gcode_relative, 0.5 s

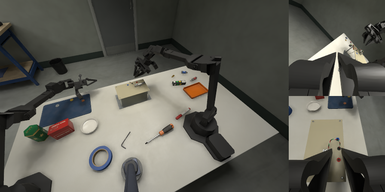R 491 -196 171, 0 60 -80, 100 4 2, 18. L 605 80 116, 12 -96 -24, -72 -25 65, 3. Camera -88 -29 664, 60 -24 -77, -37 -93 0

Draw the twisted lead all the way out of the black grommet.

T1 G91 G1 X2.7 Y2.3 Z-3.2 A-0.3 B-0.6 C-0.2 S18.1
T2 G91 G1 X2.2 Y-0.8 Z-0.9 A0.0 B0.2 C-0.1 S3.3
